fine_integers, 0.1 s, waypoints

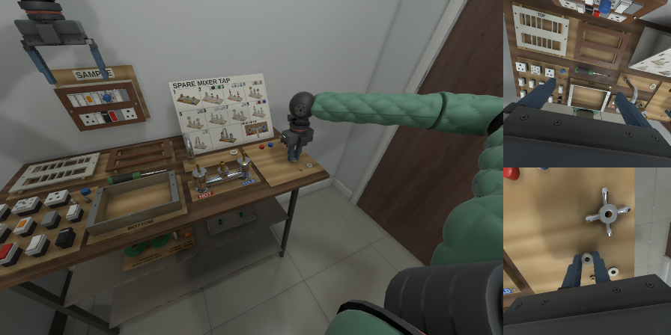R 624 -424 871, 0 0 -100, 1 -100 0, 21. L 828 185 1176, 0 0 -100, 0 -100 0, 110. Base. Head -23 38. Camera 141 -36 1294, 72 -31 -62, -39 -92 0
62422,-42418,87050,31393,233,61,2117,82758,18499,117609,-31391,-3,42,11000,0,0,0,-4015,6632

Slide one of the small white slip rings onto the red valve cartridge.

62320,-41187,91730,31408,228,33,1713,82729,18461,117641,-31402,-3,24,11000,8,-61,4,-3909,6619
